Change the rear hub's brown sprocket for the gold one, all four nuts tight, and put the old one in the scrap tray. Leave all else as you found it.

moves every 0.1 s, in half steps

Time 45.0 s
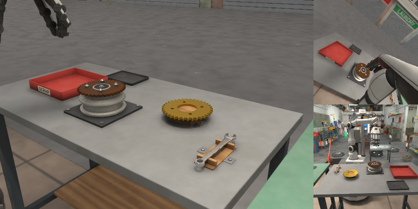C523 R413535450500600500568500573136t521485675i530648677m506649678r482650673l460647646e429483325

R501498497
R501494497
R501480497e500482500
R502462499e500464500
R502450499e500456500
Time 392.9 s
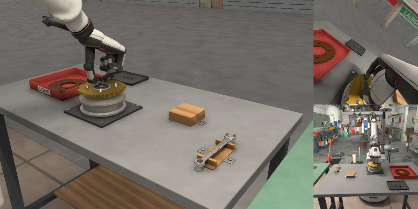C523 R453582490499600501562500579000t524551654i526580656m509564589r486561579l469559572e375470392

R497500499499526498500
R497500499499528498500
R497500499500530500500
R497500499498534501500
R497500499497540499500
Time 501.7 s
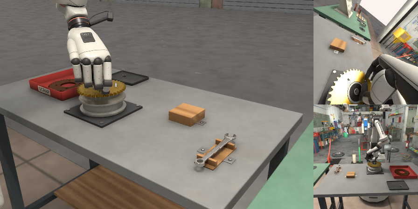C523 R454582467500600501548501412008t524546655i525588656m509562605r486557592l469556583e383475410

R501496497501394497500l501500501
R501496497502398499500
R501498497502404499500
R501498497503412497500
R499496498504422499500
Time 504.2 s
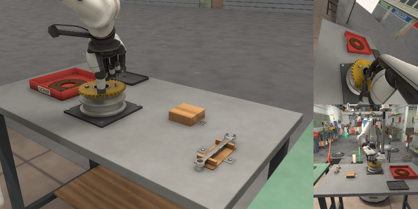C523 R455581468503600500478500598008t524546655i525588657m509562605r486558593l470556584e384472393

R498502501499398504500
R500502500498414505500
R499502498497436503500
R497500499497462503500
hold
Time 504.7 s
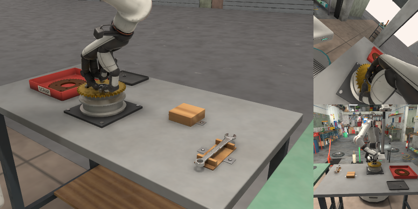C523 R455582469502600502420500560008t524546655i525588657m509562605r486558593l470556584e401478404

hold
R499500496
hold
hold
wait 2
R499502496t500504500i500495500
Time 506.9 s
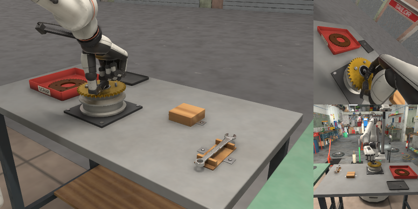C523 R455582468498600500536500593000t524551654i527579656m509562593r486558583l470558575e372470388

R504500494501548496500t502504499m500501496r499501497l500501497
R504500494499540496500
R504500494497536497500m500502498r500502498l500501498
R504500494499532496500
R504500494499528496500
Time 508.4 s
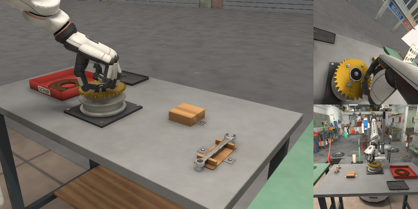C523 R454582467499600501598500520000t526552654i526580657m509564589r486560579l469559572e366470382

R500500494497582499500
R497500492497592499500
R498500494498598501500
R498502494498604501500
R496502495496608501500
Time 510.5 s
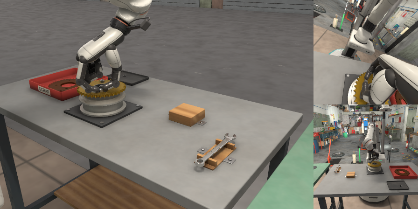C523 R454582468501600499408500460001t524550654i526580656m509564589r485561580l469559572e408487421

hold
Rt500498500i500502500
R499498498500494500500t500497500i500503500
R499498498500478500500t500496500i499504500
R497498499500456500500t500498500i499505500m500499503r500499502l500499502
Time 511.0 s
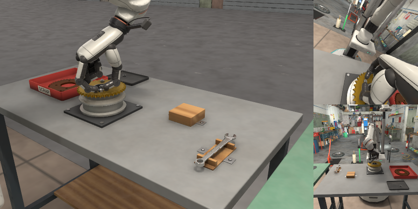C523 R454582468501600501412501453006t524547654i526584656m509564589r485561580l469559572e408487421

R497498497500428500500m500499508r501496505l501498505
R496498495500406500500m500499508r500497509l502496506
R496498495497394499500i500501501m499500509r500500506l501498507
R499498496497392499500m499500503r500500504
R501498496497392499500m500500503r500500503l500500505
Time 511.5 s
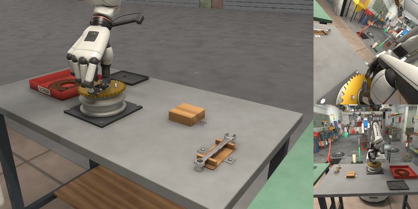C523 R453582468499600502479501402008t524546654i525588657m509563600r486558588l469556580e397483422

R501498496499394496500m500500503r500500503l501500502
R501498496499394498500r500500503l501500502
R501498496499394498500m500500503r500500503l501500502
R503498497499394498500r500499502
R501498497501394497500m500499502
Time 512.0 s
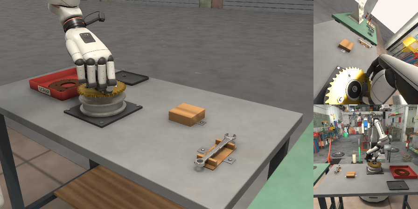C523 R454582467499600500564501423008t524546654i525587656m509563603r486558592l470556584e380473406

R501498497501396497500i499500500
R501498497502402499500
R501498497504412499500
R501498497504422499500
R499498498504432499500
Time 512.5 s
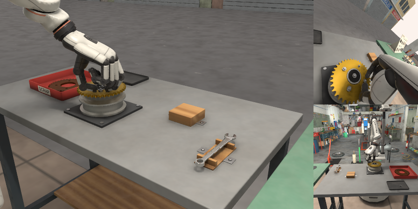C523 R455582467499600499599501511007t524546654i525588656m509562605r486557593l470556585e368470385

R500498500504442499500
R502498499504450499500
R502498499502458499500
R502498499502464499500
R502498499502470499500
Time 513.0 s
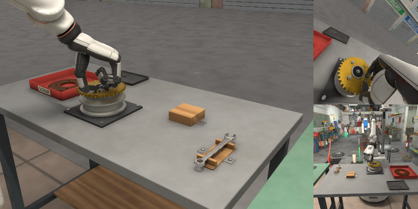C523 R455582467500600499584500555007t524546654i525588656m509562605r486557593l470556585e364470381

R501498497502472499500
R501498497503474501500
R502498499503474501500r500500501
R502498499503472501500
R500500500502470499500m500500501
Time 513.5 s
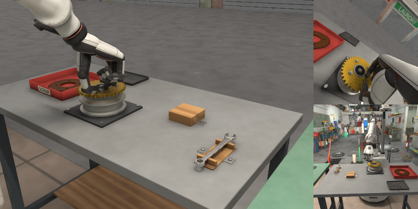C523 R455582467501600500566500575007t524546654i525588657m509562605r486557594l470556585e364470382

R500500500500466500500
R503498501501462502500
R503498501501458502500
R500500500503452501500
R500500500503444501500
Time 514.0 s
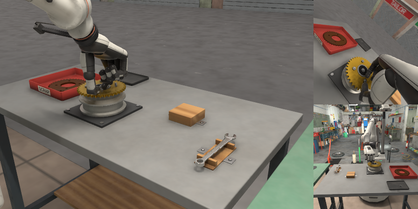C523 R455582467501600500533500594007t524546654i525588657m509561605r486557594l470556585e370470386

R501498502501438502500
R501500502499426503500
R500502500499412503500
R498502501499402503500
R498500501499398503500
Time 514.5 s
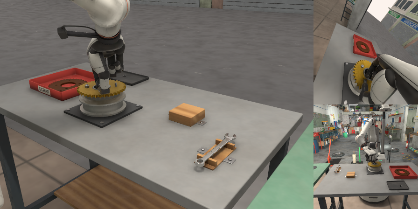C523 R455582468503600501459500591007t524546654i525588657m509561606r486557594l470556585e389473396

R497502499498414505500
R499502498496438506500
R499502498497462503500
R499500498
hold
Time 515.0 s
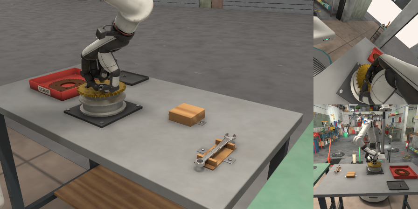C523 R455582469501600502420500560007t524546654i525588657m509561606r486557594l470556585e401478404

hold
R499500498498512501500
R499500498498526501500
R499498496500540500500
R501496496502550499500
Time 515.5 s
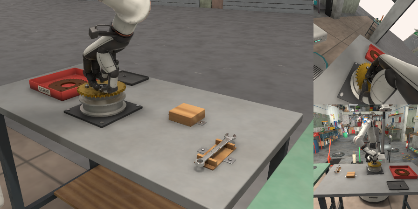C523 R455582468500600500432500573007t524546654i525588656m509561606r486557594l470556585e399477402

R501498496502542499500
R499498496502532499500
R499498498501516497500
hold
hold
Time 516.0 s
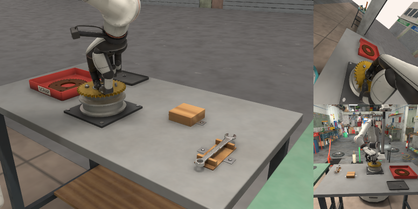C523 R455582468501600500452500588007t524546654i525588657m509561606r486557594l470556585e393474398

R497498499500500500500
hold
R499498498
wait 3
R500498500
hold
hold
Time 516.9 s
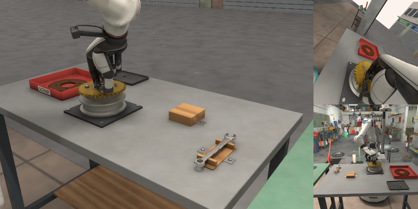C523 R455582468501600500452500588007t524546654i525588657m509561606r486557594l470556585e393474398

hold
R499500498t501505500i501495500
R499502498500502500500
Ri500495500
Rt500502500i500495500
R500500500t499502500i500495500
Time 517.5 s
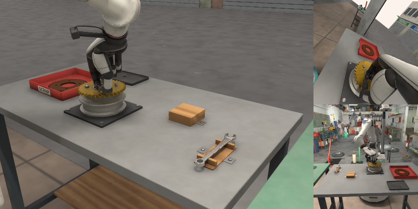C523 R455582468500600500453500588000t525551654i526582657m509561606r486557594l470556585e393474398

R500500500500504500500i500498500
R499500498500520500500t500499500i500499499
R499500498500538500500t500502498i500497498m500500497r500500497l500500498
R499500496501560497500m500499495r500500496l500500496
R501500496501576497500t501503499i501497499r500500496l501500496
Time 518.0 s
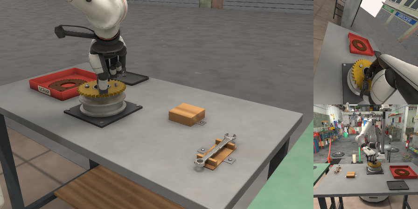C523 R456582468500600500479500598000t524551654i526580656m509561603r486557591l470556583e386472394

R500498494501578497500m500500495r500500496l501501496
R499498496501572497500r500501496l501501497
R499500496501562497500i500497499m500501497l500501497
R497500497499552498500m500501497r500501497
R497500499499546496500t501503499r500501498
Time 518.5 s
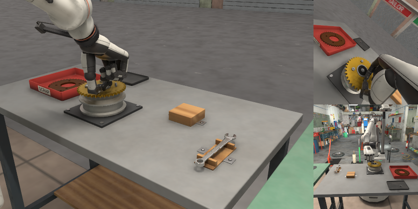C523 R456582467499600500545500589000t525551654i526580656m509562596r486558586l470557577e370470386

R497500497499540496500
R497500497499534498500
R497500499499530498500
R497502499499526498500
R499500498499524498500
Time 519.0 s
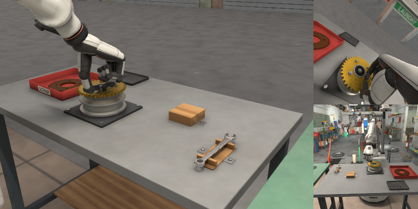C523 R455582467500600501570500571000t525552654i526580656m509562596r486558585l470557577e365470382

R499500498500524500500
R497502499500524500500
R497502499499524498500
R497502499497526499500
R497502499498530501500
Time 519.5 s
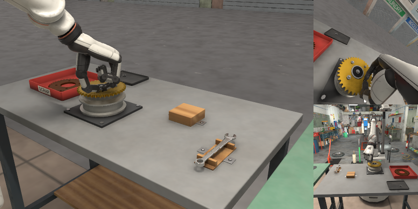C523 R455582467500600501585500552000t525552654i526580656m509562596r486558585l470557577e364470381

R497502499498532501500
R497502499497540499500
R497502499497548499500
R497502499497562499500
R497502499498576501500
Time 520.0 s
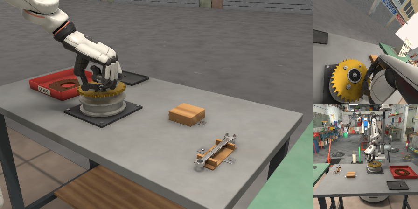C523 R455582467500600501600500507000t525552654i526580656m509562596r486558585l470557577e367470383

R497502499498588501500
R498502501497592499500
R496502501496578499500
R498504501496558501500
R498504501497532503500
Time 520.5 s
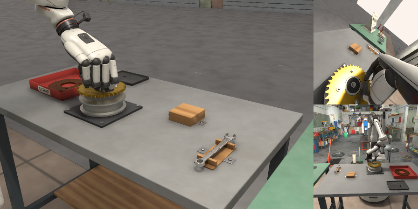C523 R454582467501600501581500442000t524551654i526580656m509562596r486558585l470557577e377471400

Rt501504499i501496499m500500498r499501498l500501498
hold
Rt501505498i501495498m500501496r499501497l500501497
Rt501504498i500496498m500501498r500501498
R500502500t500501499i500499499m500500501r501500500l501500500
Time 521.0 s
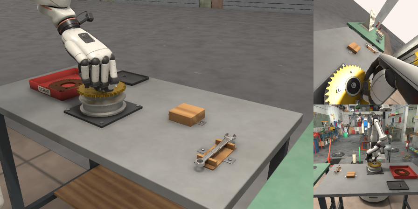C523 R454582467501600500580500440000t525551654i526580656m509563592r486560582l469558574e378472402

R500500500t500499500i500501500r500499502l500499502
R499498498500498500500t500498500i500502500
Rt500497500i500502500l500500501
R499500498501498502500t500496500i499504500m500500502r500500501l501500501
R500500500501494502500t500496501i499506500m500500503r500500503l501500502
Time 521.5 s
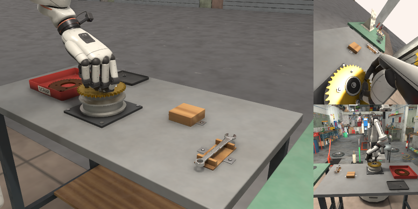C523 R454582467500600501581500442004t524548654i526583656m509562595r486558585l469557577e378472401

R501498497500478500500m499501505r500500505l500500504
R501498497500456500500m499502505r500500505l500500504
R501498497500430500500m500501505r500501504
R501498497502412499500m500500503r500500503l501500502
R501496497502412499500m500500503r500500503l501500502
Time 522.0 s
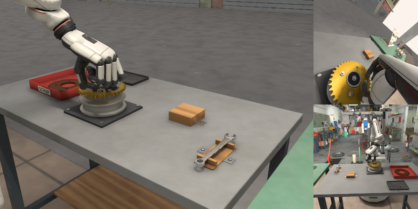C523 R454582467499600499600501496009t524546655i525588656m509563602r486559591l469557582e371470389

R501498497502422499500m500500502r500499502
R501498497504438499500m500500502r500499502l500499502
R501496497504456499500m500499502
R501496497504474499500r500499501
R502498499502488499500m500499502l501499501
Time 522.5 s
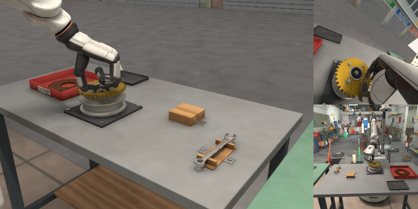C523 R455581467500600500592500539008t524546655i525588656m509562604r486557594l469556584e365470381

hold
hold
hold
R499500498t500505500i500495500
R499502498500502500500
Ri501495500
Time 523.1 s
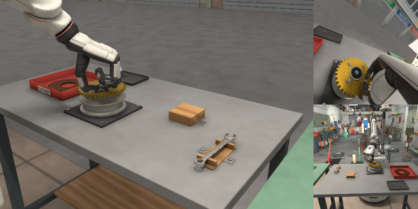C523 R455582467500600500592500539002t524550655i525584657m509562605r486557594l470555585e365470381

R500502500500502500500t500503500i501495500
Ri501495500
R499500498500502500500t500498500i500495500
R499500498500508500500t500500499i499499499
R499502498500520500500t500503498i500497498m500500498r500500498l500500498
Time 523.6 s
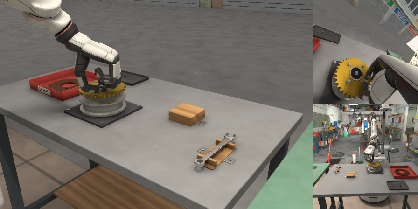C523 R455582467500600501594500534000t524550654i526580657m509562605r486557594l470555585e365470381

R497502499500540500500m500500496r500500496l500500496
R497500499500560500500t501504499m500499495r500500496
R497500499500578500500m500500495r500500496l501501497
R497500499498590501500m500500496r500501497l501501497
R497502499498596501500m500501497r500501497
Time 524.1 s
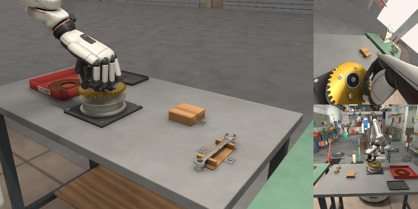C523 R454582467500600502597500476000t524551654i526580656m509562599r486557589l470556580e372470391

R496502501496600501500r500501498
R497502503496602501500
R499504503499602503500
R499504503499602503500i501496499m500500499r499501498l500501499
R499504503499602504500t501504498i501495498m500500498l500501498
